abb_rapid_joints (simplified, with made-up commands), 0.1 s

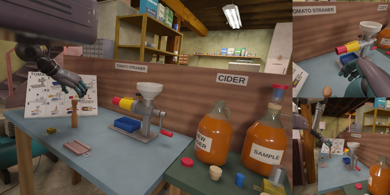R joints -48 69 22 112 69 -69 39, 372 330 954, 41 41 -82, 72 -70 1, 51, tips 15 15 124, 21 79 125, 4 84 125, -12 80 122, -28 82 110. Torso joints 901. Camera -37 -335 1110, 82 53 -21, 56 -82 9
MoveAbsJ [-48.3,68.6,21.9,112.2,68.7,-68.9,39.1], v10, fine, tool0;
g_MoveTo 51.4;
Set_thumb [14.9,15.0,124.4];
Set_index [20.8,78.6,125.4];
Set_middle [3.9,84.2,125.2];
Set_ring [-12.3,80.2,121.6];
Set_little [-27.7,81.5,109.5];
Set_torso [901.3];

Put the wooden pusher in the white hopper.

MoveAbsJ [-49.2,71.1,21.8,109.1,69.1,-69.1,39.3], v150, fine, tool0;
g_MoveTo 46.5;
Set_thumb [14.9,16.0,124.4];
Set_index [20.8,77.6,125.4];
Set_middle [3.9,83.3,125.2];
Set_ring [-12.3,79.2,121.4];
